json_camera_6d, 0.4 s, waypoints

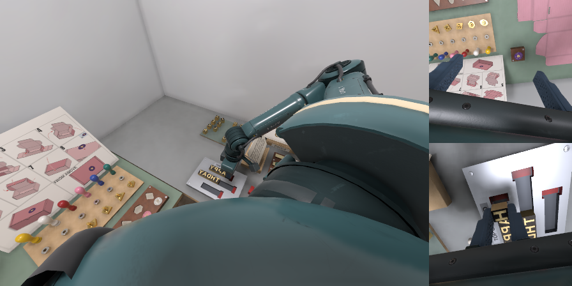R 67 124 601, -1 66 75, -48 66 -58, 23. L -561 150 125, 0 66 76, -75 50 -43, 110. Base. Head -41 49. Camera 593, 0 -66 -75
{"right": {"position": [0.067, 0.124, 0.601], "rotation": [0.878, 0.363, -0.312, -0.479, 0.657, -0.582], "gripper": 0.023}, "left": {"position": [-0.561, 0.150, 0.125], "rotation": [0.657, 0.569, -0.494, -0.754, 0.496, -0.431], "gripper": 0.110}, "base": [0.000, 0.000, 0.000], "head": [-0.716, 0.856]}

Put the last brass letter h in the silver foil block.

{"right": {"position": [0.064, 0.132, 0.616], "rotation": [0.880, 0.363, -0.307, -0.472, 0.594, -0.651], "gripper": 0.000}, "left": {"position": [-0.561, 0.150, 0.125], "rotation": [0.657, 0.569, -0.494, -0.754, 0.496, -0.431], "gripper": 0.110}, "base": [0.000, 0.000, 0.000], "head": [-0.716, 0.856]}
